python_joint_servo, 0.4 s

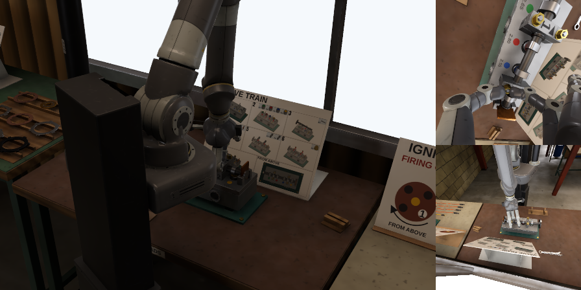R joints -14 30 13 144 -128 6 110, 372 172 158, 13 11 -98, 76 63 17, 6, tips 0 -17 158, 30 119 162, 0 12 160, -30 118 162. Torso joints 932. Base. Camera -540 -967 1078, 53 68 -51, 79 -62 0
arm.servo_j([-0.252, 0.521, 0.227, 2.514, -2.228, 0.098, 1.921])
arm.gripper.move(0.006)
arm.move_thumb(0.000, -0.017, 0.158)
arm.move_index(0.030, 0.119, 0.162)
arm.move_middle(0.000, 0.012, 0.160)
arm.move_ring(-0.030, 0.118, 0.162)
torso.move(0.932)
base.move(0.000, 0.000, 0.000)

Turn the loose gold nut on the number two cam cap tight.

arm.servo_j([-0.418, 0.521, 0.163, 2.492, -1.677, 0.208, 2.178])
arm.gripper.move(0.000)
arm.move_thumb(0.000, -0.011, 0.155)
arm.move_index(0.030, 0.105, 0.171)
arm.move_middle(0.000, 0.004, 0.156)
arm.move_ring(-0.030, 0.105, 0.171)
torso.move(0.931)
